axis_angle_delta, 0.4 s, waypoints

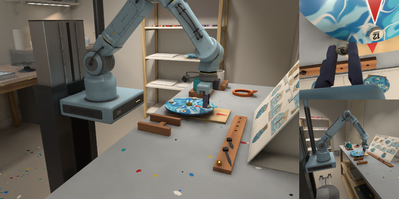R 573 -35 65, 1 0 -100, 0 100 0, 19. Base. Camera 766 -926 364, -42 86 -30, 90 43 -1

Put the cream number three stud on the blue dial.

position: -7.1 -2.3 0.0; rotation: -0.15 0.98 0.10 0.2; gripper: 0.0
base: 0.0 0.0 0.0
